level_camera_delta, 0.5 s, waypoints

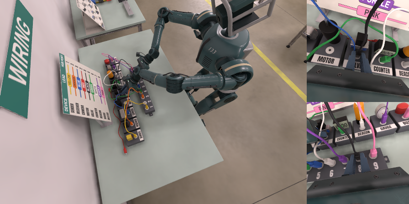R -183 886 738, -73 63 -27, -35 0 94, 15. L -259 885 567, -68 70 -24, -33 0 94, 15. Base. Camera 1740, -4 88 47, 100 5 0

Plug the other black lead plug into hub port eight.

R505496503500500499515 L505496501500500499515 B500500500
